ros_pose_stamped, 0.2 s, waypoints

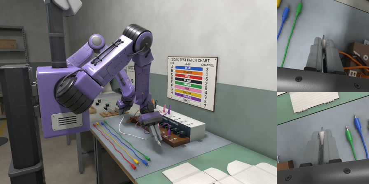R 413 -216 83, 2 -63 -78, -100 6 -7, 10. L 419 226 87, -3 63 -78, 99 14 7, 10. Base. Camera -32 -890 462, 45 87 -20, 89 -46 -1
right_pose: {position: {x: 0.4129, y: -0.2157, z: 0.0832}, orientation: {x: 0.637, y: -0.695, z: 0.250, w: 0.218}}
right_gripper: {position: 0.0098}
left_pose: {position: {x: 0.4188, y: 0.2255, z: 0.0866}, orientation: {x: -0.610, y: -0.719, z: -0.243, w: 0.227}}
left_gripper: {position: 0.0099}
base: {forward: 0.0000, left: 0.0000, turn_left: 0.000}

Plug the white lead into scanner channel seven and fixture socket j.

right_pose: {position: {x: 0.4365, y: -0.2059, z: 0.1063}, orientation: {x: 0.627, y: -0.741, z: 0.193, w: 0.143}}
right_gripper: {position: 0.0001}
left_pose: {position: {x: 0.4632, y: 0.1779, z: 0.1138}, orientation: {x: -0.597, y: -0.766, z: -0.187, w: 0.145}}
left_gripper: {position: 0.0002}
